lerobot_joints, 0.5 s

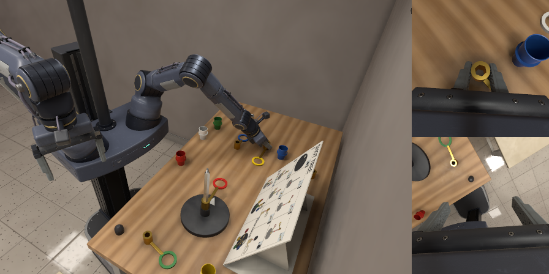R joints 1 8 3 83 -20 90 18, 420 -302 360, 0 0 -100, -26 -97 0, 110. L joints -14 65 -58 96 6 -2 45, 538 480 23, 35 57 -74, 84 -54 -1, 30. Torso joints 580. Base. Camera 956 -454 816, -51 60 -61, 75 66 2
{"right_j1.pos": 0.6, "right_j2.pos": 7.8, "right_j3.pos": 3.1, "right_j4.pos": 83.2, "right_j5.pos": -20.3, "right_j6.pos": 89.8, "right_j7.pos": 17.7, "right_grip.pos": 100, "left_j1.pos": -14.2, "left_j2.pos": 65.4, "left_j3.pos": -58.2, "left_j4.pos": 96.5, "left_j5.pos": 6.4, "left_j6.pos": -2.3, "left_j7.pos": 44.7, "left_grip.pos": 27, "t1.pos": 579.5, "forward.pos": 0.0, "left.pos": 0.0, "turn_left.pos": 0.0}

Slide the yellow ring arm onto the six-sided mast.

{"right_j1.pos": 0.6, "right_j2.pos": 7.8, "right_j3.pos": 3.1, "right_j4.pos": 83.2, "right_j5.pos": -20.3, "right_j6.pos": 89.9, "right_j7.pos": 17.7, "right_grip.pos": 100, "left_j1.pos": -17.1, "left_j2.pos": 60.3, "left_j3.pos": -60.2, "left_j4.pos": 97.9, "left_j5.pos": 5.0, "left_j6.pos": 1.1, "left_j7.pos": 42.9, "left_grip.pos": 20, "t1.pos": 579.5, "forward.pos": 0.1, "left.pos": 0.2, "turn_left.pos": 0.0}
